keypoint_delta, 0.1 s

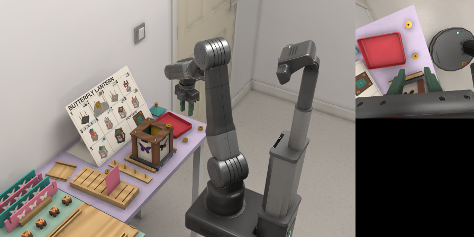R 48 1207 1710, 0 100 1, 68 1 -73, 40. Base. Camera 1378, 0 59 81, 100 -1 0

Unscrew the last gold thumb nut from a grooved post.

R473479468523501512473501484 B500500500
